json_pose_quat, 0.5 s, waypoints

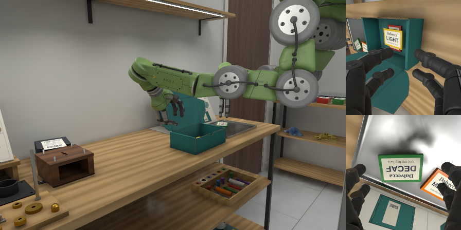R 623 -360 82, 0 0 -100, -47 88 0, 114, tips 19 -64 146, 18 66 147, -18 65 147, -18 -65 146. L 513 192 160, 0 -64 -77, 0 77 -64, 30, tips 18 23 147, 18 -23 147, -18 -23 147, -18 23 147. Base. Camera -161 911 377, 68 -71 -20, -73 -69 -1
{"right": {"position": [0.623, -0.360, 0.082], "rotation": [0.002, 0.242, -0.970, 0.002], "gripper": 0.114, "thumb": [0.019, -0.064, 0.146], "index": [0.018, 0.066, 0.147], "middle": [-0.018, 0.065, 0.147], "ring": [-0.018, -0.065, 0.146]}, "left": {"position": [0.513, 0.192, 0.160], "rotation": [0.001, 0.002, 0.940, -0.342], "gripper": 0.030, "thumb": [0.018, 0.023, 0.147], "index": [0.018, -0.023, 0.147], "middle": [-0.018, -0.023, 0.147], "ring": [-0.018, 0.023, 0.147]}, "base": [0.000, 0.000, 0.000]}

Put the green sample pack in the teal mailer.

{"right": {"position": [0.639, -0.361, 0.024], "gripper": 0.090, "thumb": [0.019, -0.054, 0.148], "index": [0.018, 0.051, 0.150], "middle": [-0.018, 0.051, 0.150], "ring": [-0.018, -0.049, 0.149]}, "left": {"rotation": [-0.002, 0.002, 0.939, -0.344], "middle": [-0.018, -0.023, 0.146]}}
